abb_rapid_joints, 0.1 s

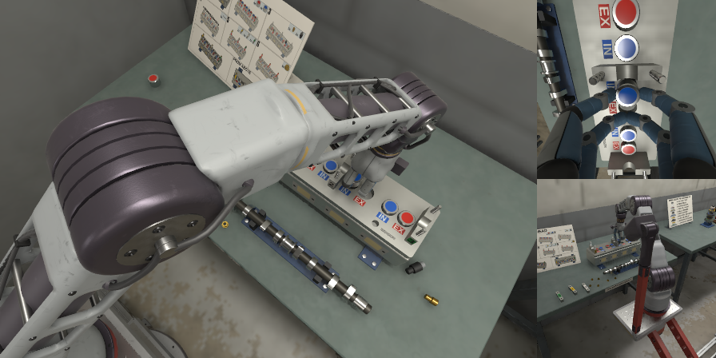R joints 19 45 72 0 63 -19, 899 -218 1032, 0 0 -100, 100 0 0, 28, tips 19 -20 147, 18 24 147, -18 6 142, -18 -6 142. Torso joints 470. Base. Camera 558 -249 1639, 32 28 -91, 65 -76 -1
MoveAbsJ [18.7,45.2,72.0,0.1,62.7,-18.9], vmax, fine, tool0;
g_MoveTo 28.3;
Set_thumb [18.6,-20.1,146.8];
Set_index [18.4,24.1,146.8];
Set_middle [-18.4,5.8,141.7];
Set_ring [-18.4,-5.7,141.7];
Set_torso [469.9];
Set_base [0.0,0.0,0.0];

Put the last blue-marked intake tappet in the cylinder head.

MoveAbsJ [18.7,45.5,72.2,0.1,62.2,-18.9], vmax, fine, tool0;
g_MoveTo 13.8;
Set_thumb [18.6,-1.2,139.1];
Set_index [18.4,-3.6,135.8];
Set_middle [-18.4,-3.2,137.6];
Set_ring [-18.4,3.3,137.5];
